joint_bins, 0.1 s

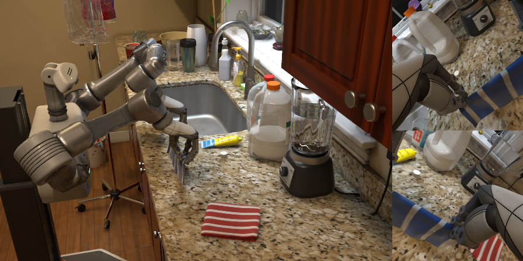R joints 19 125 14 140 104 -61 61, 449 -318 1045, 1 0 -100, 100 1 1, 0, tips 17 39 134, 25 50 134, 7 50 135, -11 51 132. L joints 120 27 -65 95 -96 98 -89, 452 -144 1045, 2 0 -100, -100 6 -2, 0, tips 17 -41 135, 26 -52 135, 3 -50 134, -11 -50 131. Torso joints 514. Camera 235 -1498 1730, 19 88 -44, 97 -22 -3

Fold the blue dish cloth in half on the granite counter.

129 128 128 128 128 127 128 0 128 128 129 128 128 128 128 128 128 128 128 128 128 128 128 129 128 128 129 0 128 128 128 128 128 128 128 128 128 128 128 128 128
